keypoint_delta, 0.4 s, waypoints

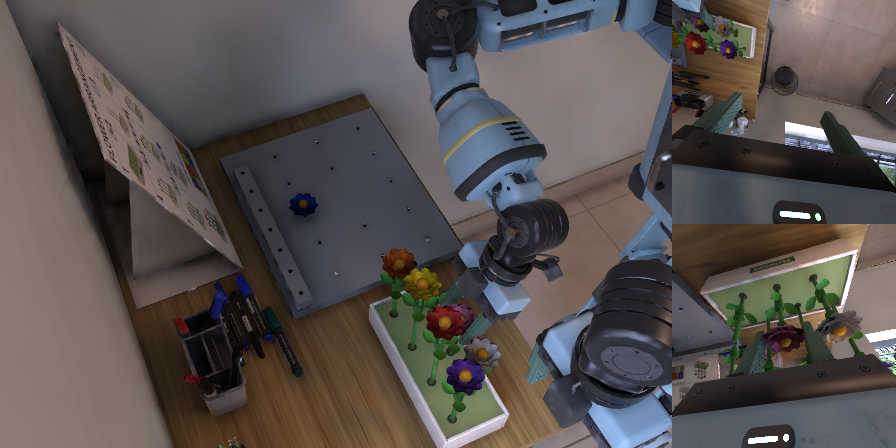R 175 1018 547, -37 91 -17, 41 0 -91, 50. L 222 713 270, 0 100 0, 42 0 -91, 110. Base. Camera 1178, -1 81 58, 100 1 0

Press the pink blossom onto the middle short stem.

R498499501508501492498502515 L499499500 B500500500
